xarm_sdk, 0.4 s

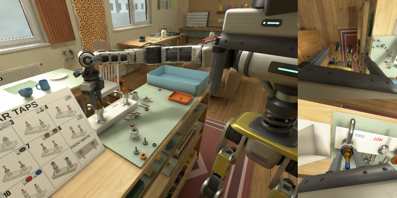R 461 -571 148, 0 0 -100, -79 -62 0, 35. L 404 -1 390, 0 0 -100, 0 -100 0, 110. Base. Camera 649 60 513, -53 -68 -50, -78 63 -4
right.set_servo_cartesian([461.3, -571.5, 148.4, 179.9, 0.0, -51.7])
right.set_gripper_position(274)
left.set_servo_cartesian([403.9, -0.9, 389.9, 180.0, -0.1, 0.1])
left.set_gripper_position(850)
base.move(0.0, 0.0, 0.0)

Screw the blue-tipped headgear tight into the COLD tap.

right.set_servo_cartesian([461.2, -571.4, 148.1, 179.9, 0.1, -51.0])
right.set_gripper_position(4)
base.move(0.1, 0.0, 0.0)
